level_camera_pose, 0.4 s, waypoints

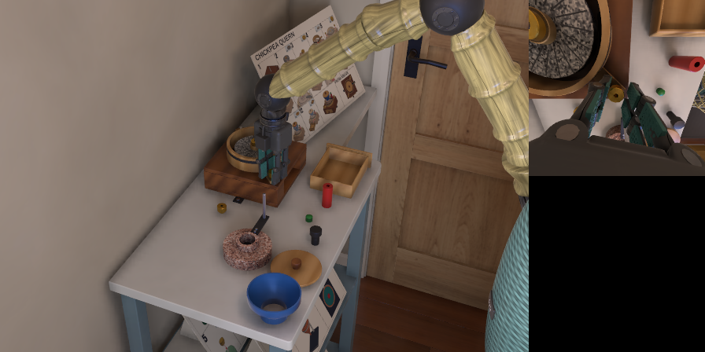R 22 1058 1423, 1 100 1, 77 0 -64, 29. Camera 1158, 0 60 80, 100 0 0
R506764606501600501577500436029

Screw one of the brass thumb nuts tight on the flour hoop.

R506764606499600501598500522029
